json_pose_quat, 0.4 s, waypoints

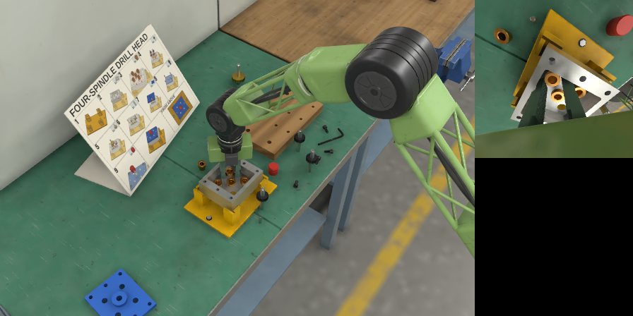R 913 -95 65, 0 0 -100, -79 -61 0, 27. Base. Camera 426 695 1202, 33 -57 -75, -86 -51 0
{"arm": {"position": [0.913, -0.095, 0.065], "rotation": [0.003, -0.898, 0.440, 0.000], "gripper": 0.027}, "base": [0.000, 0.000, 0.000]}

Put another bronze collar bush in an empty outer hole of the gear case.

{"arm": {"position": [0.915, -0.095, 0.095], "rotation": [0.003, -0.896, 0.444, 0.000]}}
